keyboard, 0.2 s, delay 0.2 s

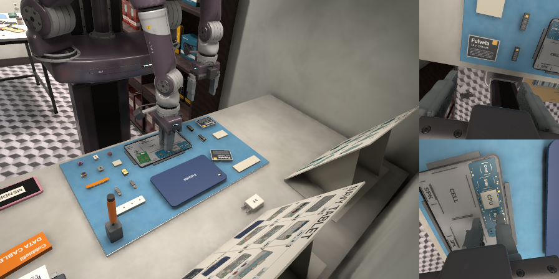R -69 536 655, 0 100 0, 62 0 -78, 22. L 33 439 853, 0 100 0, -76 0 -65, 94. Base. Camera 578, 9 60 79, 99 -14 0

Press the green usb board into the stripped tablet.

R> a27 s12 e2
